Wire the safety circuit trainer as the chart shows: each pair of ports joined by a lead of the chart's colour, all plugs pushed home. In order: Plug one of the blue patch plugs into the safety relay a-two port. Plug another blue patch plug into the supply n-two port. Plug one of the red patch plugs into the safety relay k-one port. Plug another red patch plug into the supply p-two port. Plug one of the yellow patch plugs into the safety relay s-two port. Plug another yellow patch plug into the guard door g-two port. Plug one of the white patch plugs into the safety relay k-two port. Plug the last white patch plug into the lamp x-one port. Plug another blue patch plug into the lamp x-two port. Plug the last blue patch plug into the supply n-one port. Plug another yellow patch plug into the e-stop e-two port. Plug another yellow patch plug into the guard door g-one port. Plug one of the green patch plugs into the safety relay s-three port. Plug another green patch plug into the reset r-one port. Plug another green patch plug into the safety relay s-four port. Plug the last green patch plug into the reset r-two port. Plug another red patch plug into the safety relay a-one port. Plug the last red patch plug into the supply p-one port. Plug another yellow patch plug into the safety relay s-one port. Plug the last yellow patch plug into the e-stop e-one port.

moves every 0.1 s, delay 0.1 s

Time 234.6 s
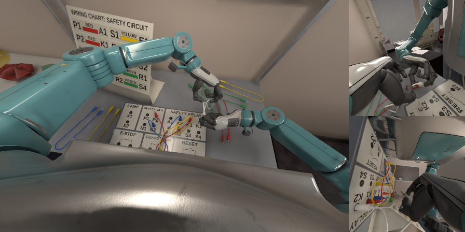C564 R527606305433548557426463444001t518535606i519557608m506545563e617579236 L530595313506585447405521523012t517472606i518434608m506456575e441556317

hold
R500500500e502497502 L500501500499500500500
hold
hold
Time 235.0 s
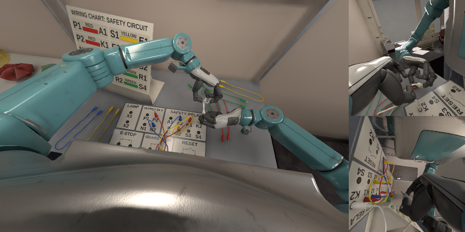C564 R527605306433546558426463444001t518535606i519557608m506545563e616580236 L530595313506584446405521522012t517472606i518434608m506456575e441556317

hold
hold
hold
hold
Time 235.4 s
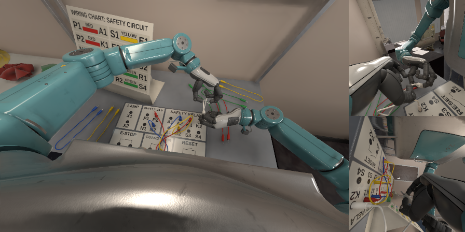C564 R527605306433546558426463444001t518535606i519557608m506545563e617580237 L530595313506584446405521522012t517472606i518434608m506456575e441556317

hold
hold
L499505495498499499500
L498510491497498497500
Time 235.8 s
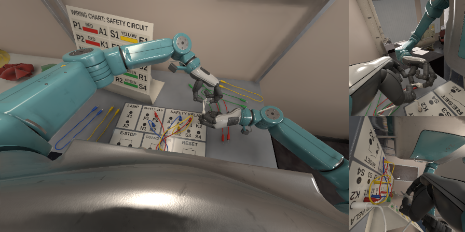C564 R527605306433546558426463444001t518535606i519557608m506545563e617580236 L530596313507584446405522522012t517472606i518434608m506456575e441556317

L497513489496498497500
L497511490497498497500
L498509492
L499507493
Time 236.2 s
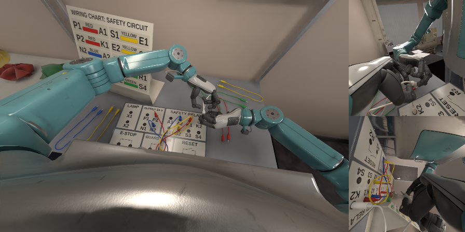C564 R527605306433546558426463444001t518535606i519557608m506545563e617580236 L529600309512581442405527518012t517472606i518434608m506456575e437562315

hold
L500502499
L500501500
hold
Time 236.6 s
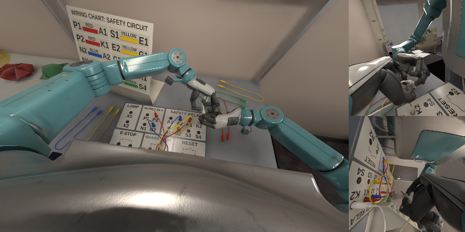C564 R527605306433546558426463444001t518535606i519557608m506545563e617580236 L529602307512581442405527518012t517472606i518434608m506456575e436563314

hold
Lm499500500
hold
hold
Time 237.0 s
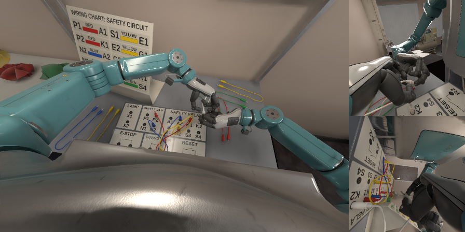C564 R527605306433546558426463444001t518535606i519557608m506545563e617580236 L529602307512581442405527518012t517472606i518434608m506456575e436563314

hold
hold
Lm501500500
Lt500496500i500505500
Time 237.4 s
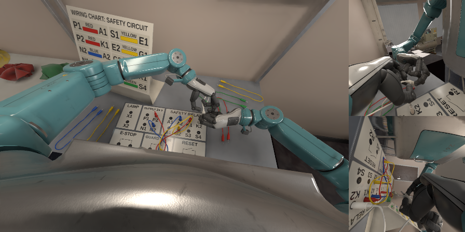C564 R527605306433546558426463444001t518535606i519557608m506545563e617580236 L529602307512581442405527518012t517472606i518434608m506456574e436563314

Lt500495500
Li500505500
Li501505500
Li501505500
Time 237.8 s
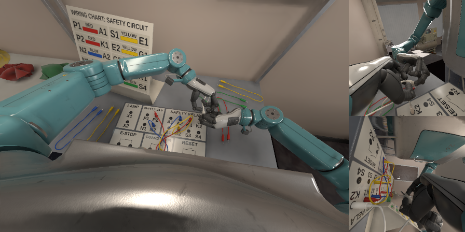C564 R527605306433546558426463444001t518535606i519557608m506545563e617580236 L529602307512581442405527518005t517468606i518439608m507456574e436563314

Rt502506498i501493496 Lt500498500i501505500
Lt500497500i500505500
Lt500497500i500505500
Lt500497500i500505500
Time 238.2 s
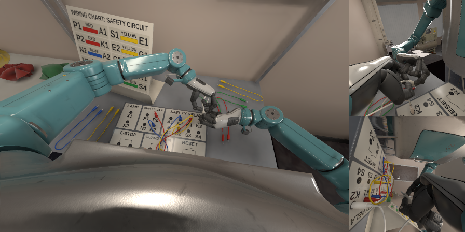C564 R527605306433546558426463444001t518534606i519557607m506545563e617580236 L529602307512581442405527518000t517465607i519445608m507456574e436563314

Lt500500499i500502499
Lt501496497i501506496m500500498
Lt501491495i502509494m500500497
R500500500 Lt501489494i502511493m500500497
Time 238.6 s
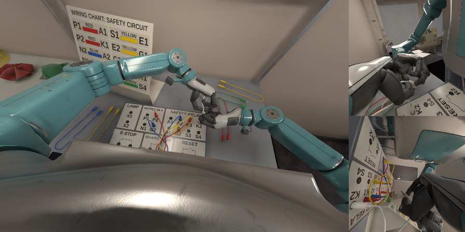C564 R527605306433546558426463444002t519534607i519557607m506545563e617580237 L529602307512581442405527518000t518465606i519446608m507456574e437563314

Lt501490495m500500497
Lm500500497
Lm500500497
Lm500500497
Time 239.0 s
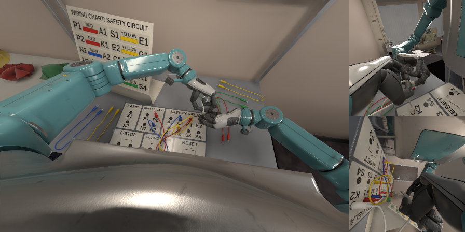C564 R527605306433546558426463444001t519534606i519557607m506545563e617580237 L529602307512581442405527518000t518464606i521447608m507456570e437563314

hold
Lm500500497
hold
Rt500504498i501496498
Rt500501500i500499500 Lm500500497
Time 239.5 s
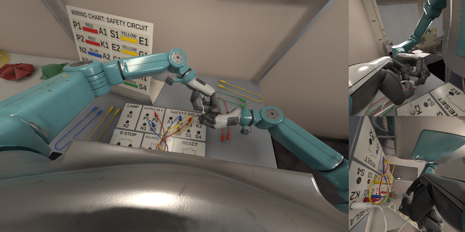C564 R527605306433546558426463444001t519534606i519557607m506545563e617580237 L529602307512581442405527518000t518464606i521447608m507456567e437563314

Rt500499500i500501500
Rt500498500i500501500
Rt500497500i500502499 Lm500499498
Rt500497501i500502499
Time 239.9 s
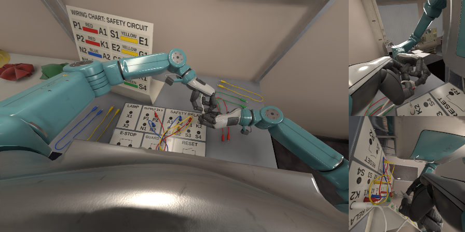C564 R527605306433546558426463444004t518533607i518559608m506545563e617580236 L529602307512581442405527518000t518464606i521447608m507456564e436563314

Rt500497500i499504499
hold
Ri499503500m500500501
Rm500499505
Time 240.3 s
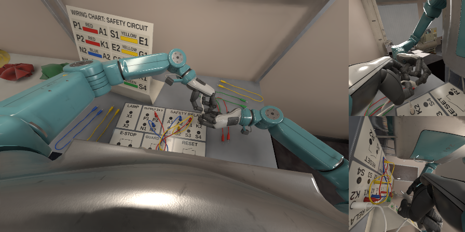C564 R527605306433546558426463444009t518530607i518563607m506545563e617580236 L529602307512581442405527518000t518464606i521447609m507455563e436563314

R501499499t499500500m500498507
R505496495m500498508
R511493493m500500506
R518491492499501499500m500501504
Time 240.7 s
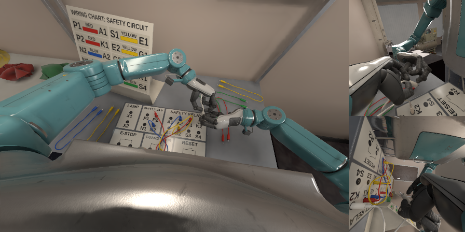C564 R528604304433546558426463444009t518530607i518564607m506543571e617579236 L529602307512581442405527518000t518464606i521447609m507455563e436563314

R522489494498504498500m500501502 L496498501501500500500
R521490498496507495500 L485493503503500501500
R519492501495509494500m500500501 L471490505506500501500
R518493504495510494500 L457491507509501501500e459484500
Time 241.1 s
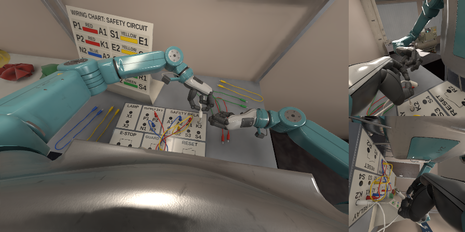C564 R537600303440552560420464451009t518530607i518564607m506543573e623571231 L524600308511583445405525519000t518464606i521447609m507455563e433562314

R518494504494510494500 L449494509511502502500e455483497
R519494506493511494500 L447498510511504502500e457485493
R519494507493511494500 L447500510511505501500
R518494507493510495500 L446503509511506501500
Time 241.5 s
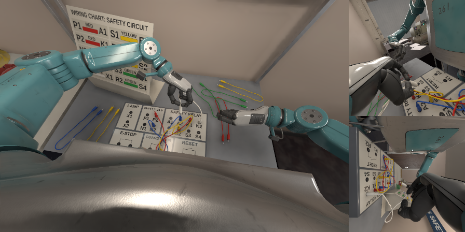C564 R546598305455563563411468468009t518530607i518564607m506543574e629560228 L503599312508591458405520526000t518464606i521447609m507455563e415556313

R518494507493511495500 L446504509511507501500
R518494507492511496500 L447506509511509501500e467490484
R519495508492511496500 L447508509511510500500e470490483
R519495509492511496500 L448510509511511500500
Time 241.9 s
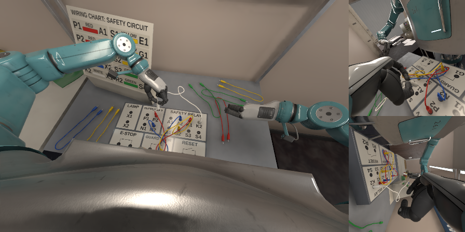C564 R554596308469573562405472486009t518530607i518564607m506543574e632550228 L480601317504596474409514539000t518464606i521447609m507455563e399552306

R518495509492511496500 L448512509511512499500
R518495509491512497500 L449515508511513499500
R519495509491512498500 L452518508511514498500
R519495509491512498500 L456523508511515498500
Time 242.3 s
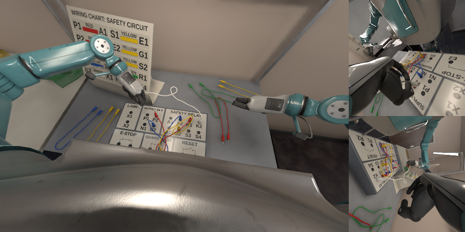C564 R563594312483581556403476505009t518530607i518564607m506543574e633545228 L458607321503599490418508556000t517464606i521447609m507455563e388550297

R519495510490512498500 L462526507510515497500
R519495511490512499500 L472527505508513497500e494502493
R519496511490512500500 L483524502505509498500
R519496510490512500500 L492518501503505500500
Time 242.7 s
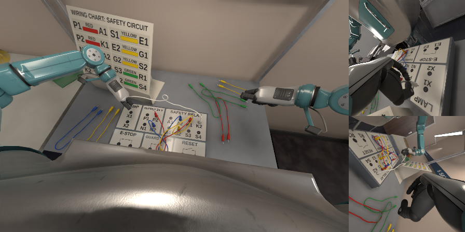C564 R572592316494589546405481525009t518530607i518564607m506543574e634542229 L443618324507600502431503572000t517464606i521447609m507455563e383551292

R519495510491513500500 L497512501
R519495510491513501500 L500506500
R519496511490513501500 L500502500
R519496512490513502500
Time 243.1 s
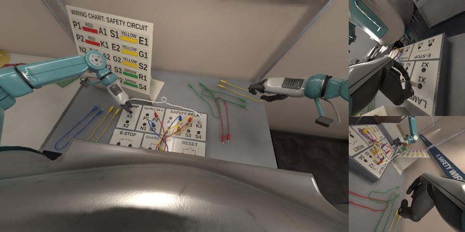C564 R580590319500594533412485545009t518530607i518564607m506543574e633543231 L442622324507600503433502574000t517464606i521447609m507455563e383552292

R519496511490513502500
R519496511491513503500
R520496511491513503500
R520496511491514504500
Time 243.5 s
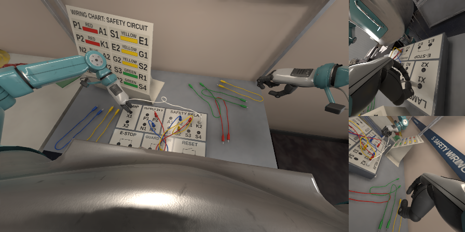C564 R588589324502598519423489563009t518530607i518564607m506543574e633545234 L442622324506600503433502574000t517464606i521447609m507455563e383552292

R519496512491514505500
R519496512491514505500
R520496512491514505500e498500511
R520496512492514506500
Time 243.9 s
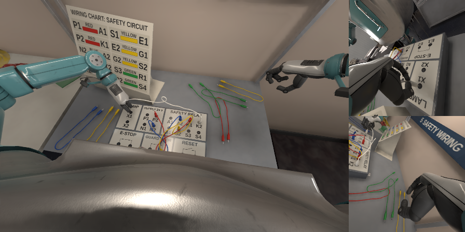C564 R597587328497600505439494579009t518530607i518564607m506543574e632547239 L442622324506600503433502574000t517464606i521447609m507455563e383552292

R520496512493514506500
R520497512492515507500
R519496512493513506500
R516496510496508504500
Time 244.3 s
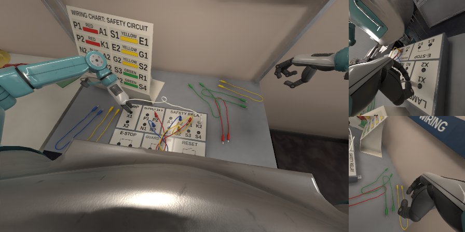C564 R605586333486599495457499590009t518530607i518564607m506543574e631548244 L442622324506600503433502574000t517464606i521447609m507455563e384553292

R512498508499504501500
R507499505
R503499502
R501500500500500500500
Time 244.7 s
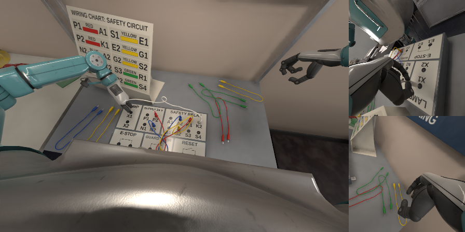C564 R609585336484599494462500593009t518530607i518564607m506543574e630549247 L442622324506600503433502574000t517464606i521447609m507455563e383553292

hold
hold
hold
L500502499501500497500
L500505498501500494500
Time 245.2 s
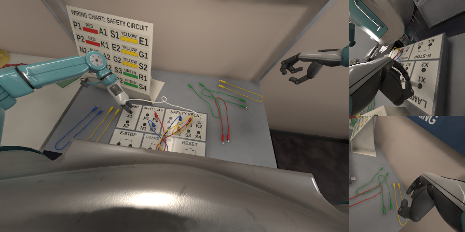C564 R609585336484598494462500593009t518530607i518564607m506543574e630549247 L442622324507600503433502574000t517464606i521447609m507455563e383553292

L500506498
L500505499
L500504500
L500504500
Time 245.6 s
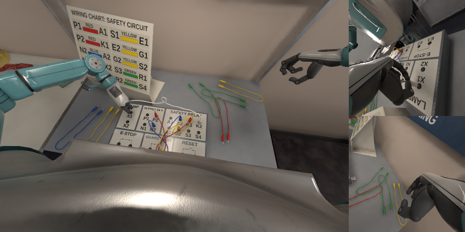C564 R609585336484598494462500593009t518530607i518564607m506543574e630549247 L442624324512599504433505574000t517464606i521447609m507455563e383554291

L500503500
L500502500
hold
hold
L500502500
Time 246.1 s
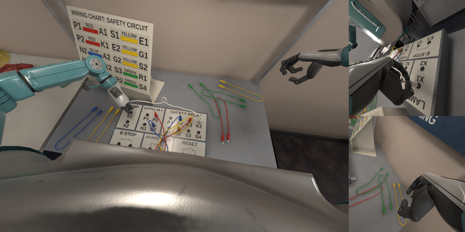C564 R609585336484598494462500593009t518530607i518564607m506543574e630549247 L442625324512599504433505574000t517464606i521447609m507455563e383554291

L500503500
L499504500
hold
hold
L500503499
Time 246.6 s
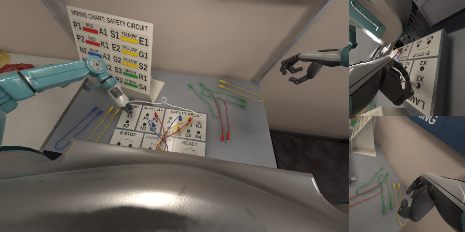C564 R609585336484598494462500593009t518530607i518564607m506543574e630549247 L442626324512599504433505574000t517464606i521447609m507455563e383554291

hold
hold
hold
L500502501498500504500t502488494i501512492
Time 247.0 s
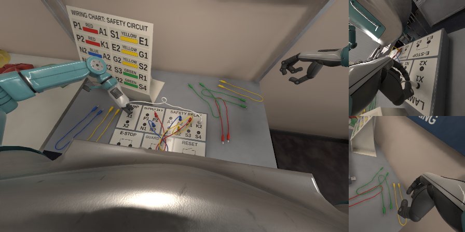C564 R609585336484598494462500593009t518530607i518564607m506543574e630549247 L442626324512599504433505574000t517464606i521447609m507455563e383554291

L500503501496500508500t502486492i501514490
L500506501495500507500
L500509501497500505500
L499512500i503515490
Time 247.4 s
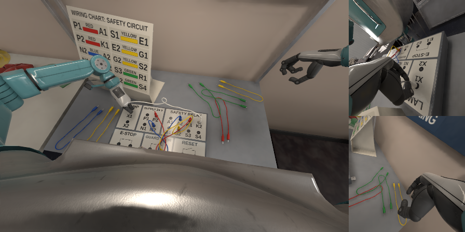C564 R609585336484598494462500593009t518530607i518564607m506543574e630549247 L442627324504600500433503574000t517464606i519447609m507455563e386555294

L498515500
L498516499
L498516499
hold
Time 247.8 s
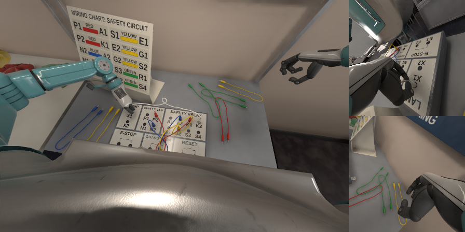C564 R609585336484598494462500593009t518530607i518564607m506543574e630549248 L442629324502600499433502574000t517465605i519447608m507455563e387556295

L499513500
hold
hold
hold
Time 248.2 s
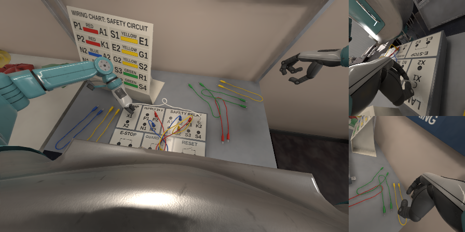C564 R609585336484598494462500593009t518530607i518564607m506543574e630549248 L442629324502600499433502574000t517465605i519446607m507455563e387556295

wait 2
L498507500499500500500t502487494i502513493m500500501
L498502500t501494498i500504498m500501505
L499498500t501502501i499493500m500503508
L499495500t500506502i498489500m500501508
L500487500t501508503i499488501
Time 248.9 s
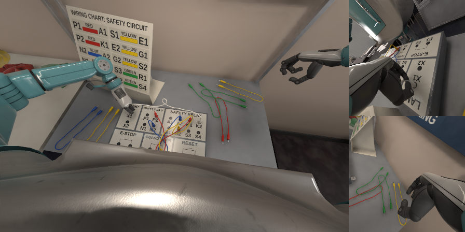C564 R609585336484598494462500593009t518530607i518564607m506543574e630549247 L442629324502600498433502574000t517464606i519445607m507456567e387556294

L500479500t500505501i499494501m499500504
L500472501500495500500t500501499m499500504
R500500500 L500469501499490501500i500501500
L499469501498485502500m500500501e488483493
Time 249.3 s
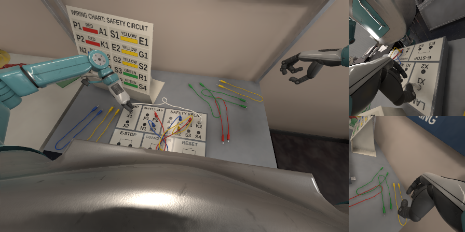C564 R609585336484598494462500593009t518530607i518564607m506543574e630549247 L442620324502600498431502572010t518471607i518435608m506457573e384553293

L498470502498482502500
L497470503498481501500
L497470503498481501500
L496471503497481501500
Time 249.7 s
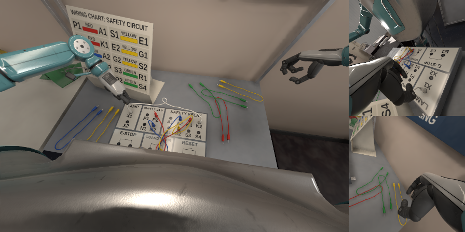C564 R609585336484598494462500593009t518530607i518564607m506543574e630549247 L441607324500600496415502553009t518470606i518436608m506457574e379546289

L495471504497481501500
L493471506498481501500
L491472507498481501500
L489473509497481501500
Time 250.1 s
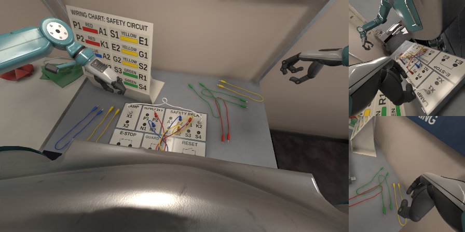C564 R609585336484598494462500593009t518530607i518564607m506543574e630549247 L439594326500600493404501527009t517470606i518436608m506457574e375541283

L487476510497480500500
L484479513497480500500
L481483515497481500500
L478490517498481500500
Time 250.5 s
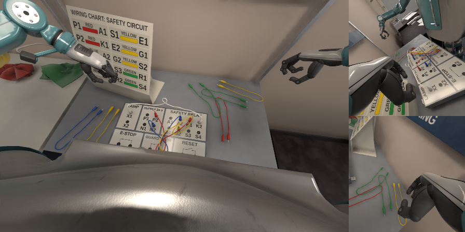C564 R609585336484598494462500593009t518530607i518564607m506543574e630549247 L433584330502599489400501497009t517470606i518436608m506457574e371537278

L477497518498481500500
L476504518497481500500
L478508518497482500500
L483509513498486500500
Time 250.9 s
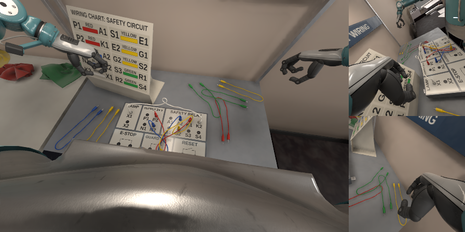C564 R609585336484598494462500593009t518530607i518564607m506543574e630549247 L424581338506599486405501469009t517470606i518436608m506457574e370536275

L489507508500490500500
L494504504500494500500
hold
hold
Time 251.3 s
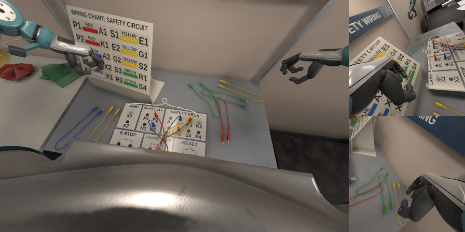C564 R609585336484598494462500593009t518530607i518564607m506543574e630549247 L418584342508599485411501454009t517470606i518436608m506457574e369536274

hold
B499504505
L500500500 B496514518
B492527536
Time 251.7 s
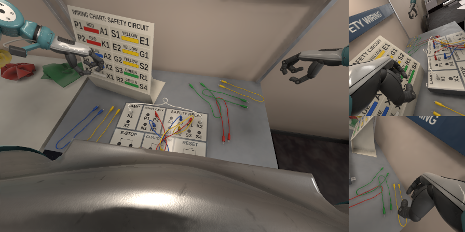C564 R609585336484598494462500593009t518529607i518564607m506543574e630549246 L418584342508599485411500454009t517470606i518436608m506457574e369536275

B488537550
B486543557
B486542556
B488536548
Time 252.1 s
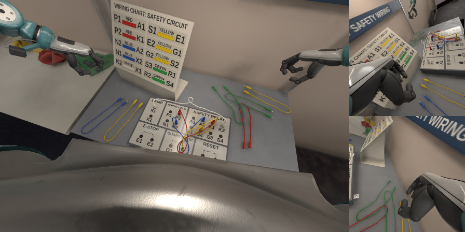C564 R609585336484598493462500593009t518530607i518564607m506543574e633549244 L418584342508599485411501454009t518470606i518436608m506457574e374536277

B492524533
B497510515
hold
hold
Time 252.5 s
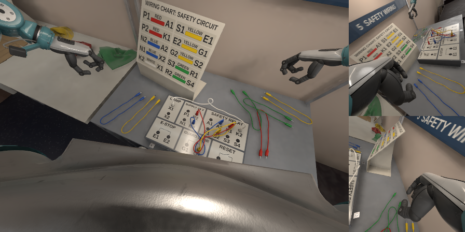C564 R609584336484599493462500593009t518530607i518564607m506543574e631549247 L419585342509598485411501454009t517470606i518436608m506457574e370536274

hold
hold
hold
hold
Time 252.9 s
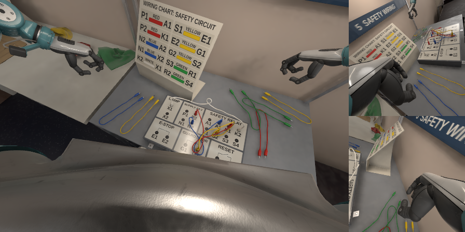C564 R609584336484599494462500593009t518530607i518564607m506543574e630549247 L419584342508599485411501454009t518470606i518436608m506457574e370536274

hold
hold
hold
R500502500 L500502500
